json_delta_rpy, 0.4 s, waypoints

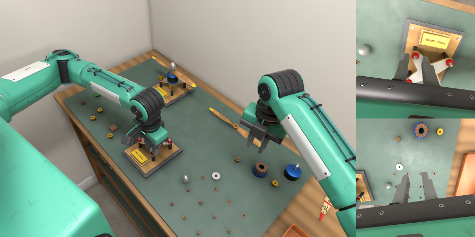R 563 -238 215, -1 0 -100, -2 -100 0, 25. L 436 41 98, 0 0 -100, 14 99 0, 25. Base. Camera 109 -305 769, 54 40 -74, 61 -79 1

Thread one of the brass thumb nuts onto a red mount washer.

{"right": {"position": {"x": -0.2, "y": 0.2, "z": 0.1}, "rotation": {"roll": -0.1, "pitch": -0.1, "yaw": 0.0}}, "left": {"position": {"x": -6.5, "y": 57.9, "z": 50.0}, "rotation": {"roll": 0.0, "pitch": 0.1, "yaw": 11.0}, "grip": 0.30}, "base": {"forward": -0.1, "left": 0.1, "turn_left": 0.0}}
